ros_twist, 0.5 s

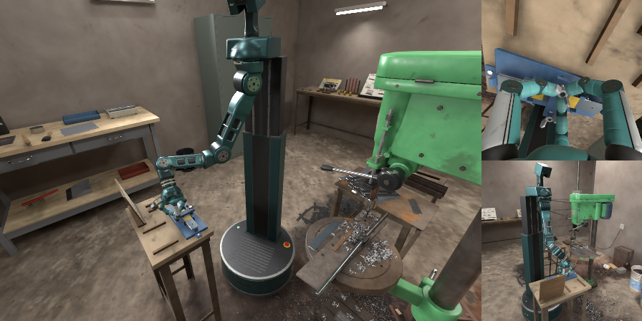R 464 -191 826, -1 -1 -100, -55 -83 1, 12, tips 0 -13 135, 13 8 136, -12 7 136. Base. Camera 981 446 1503, -77 -43 -47, -47 88 -4

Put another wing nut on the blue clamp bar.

twist: {linear: {x: 0.001, y: 0.000, z: -0.010}, angular: {x: 0.00, y: 0.00, z: -0.35}}
gripper: {position: 0.000}
thumb: {thumb_x: 0.000, thumb_y: 0.000, thumb_z: 0.000}
index: {index_x: 0.000, index_y: 0.000, index_z: -0.002}
middle: {middle_x: 0.000, middle_y: 0.000, middle_z: -0.002}
cmd_vel: {linear: {x: 0.000, y: 0.000}, angular: {z: 0.000}}
